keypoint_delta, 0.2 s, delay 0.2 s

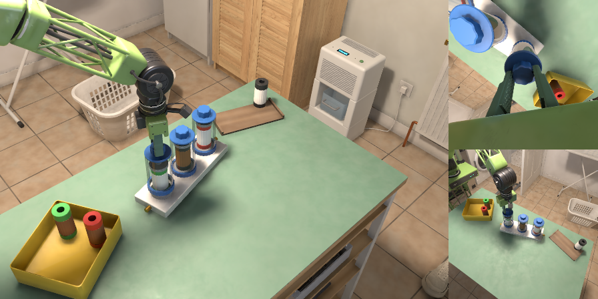R -153 854 882, 0 100 0, 31 0 -95, 36. Base. Camera 1054, 2 69 72, 100 -3 0

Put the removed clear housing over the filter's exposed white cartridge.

R497513500515500464493499533 B500500500
